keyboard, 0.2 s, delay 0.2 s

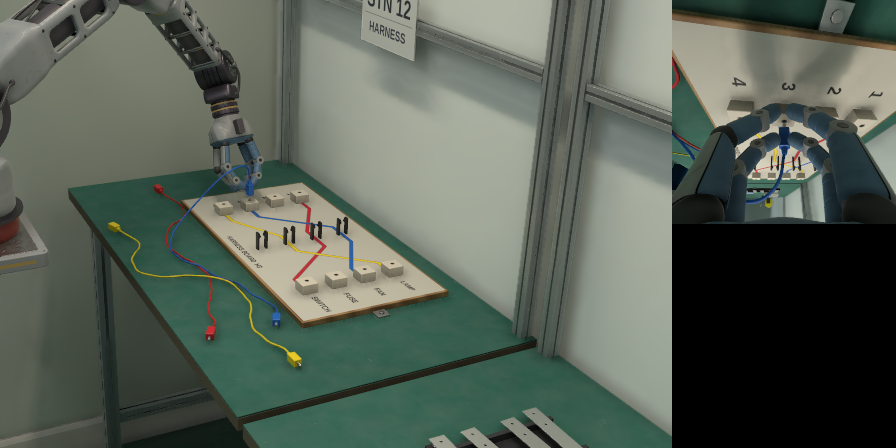R -174 754 1982, 27 90 -35, 80 -1 59, 4, tips 18 -10 147, 18 10 146, -18 11 147, -18 -12 147. Base. Camera 817, 1 39 92, 100 -4 0

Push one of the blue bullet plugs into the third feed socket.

> f3 middle 0 0 -1
